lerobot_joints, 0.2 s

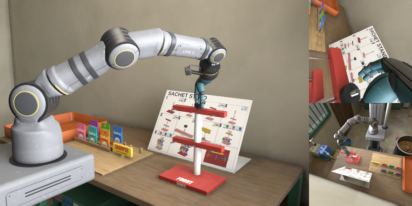R joints 54 53 45 54 0 68 -70, 569 -208 276, 0 0 -100, 75 66 0, 65, tips 13 1 104, 17 78 106, 3 78 105. Torso joints 591. Base. Camera -361 -738 481, 77 61 -19, 62 -78 1
{"j1.pos": 54.4, "j2.pos": 53.1, "j3.pos": 45.0, "j4.pos": 54.1, "j5.pos": 0.0, "j6.pos": 67.8, "j7.pos": -69.5, "grip.pos": 80, "thumb_x.pos": 13.0, "thumb_y.pos": 0.8, "thumb_z.pos": 104.3, "index_x.pos": 17.4, "index_y.pos": 78.0, "index_z.pos": 105.6, "middle_x.pos": 3.1, "middle_y.pos": 78.1, "middle_z.pos": 105.0, "t1.pos": 590.7, "forward.pos": 0.0, "left.pos": 0.0, "turn_left.pos": 0.0}

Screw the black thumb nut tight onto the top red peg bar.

{"j1.pos": 53.6, "j2.pos": 54.1, "j3.pos": 44.6, "j4.pos": 52.1, "j5.pos": -0.3, "j6.pos": 68.7, "j7.pos": -69.6, "grip.pos": 81, "thumb_x.pos": 12.7, "thumb_y.pos": 0.8, "thumb_z.pos": 104.3, "index_x.pos": 17.4, "index_y.pos": 78.2, "index_z.pos": 105.5, "middle_x.pos": 3.1, "middle_y.pos": 78.3, "middle_z.pos": 105.0, "t1.pos": 590.7, "forward.pos": 0.0, "left.pos": -0.1, "turn_left.pos": 0.0}
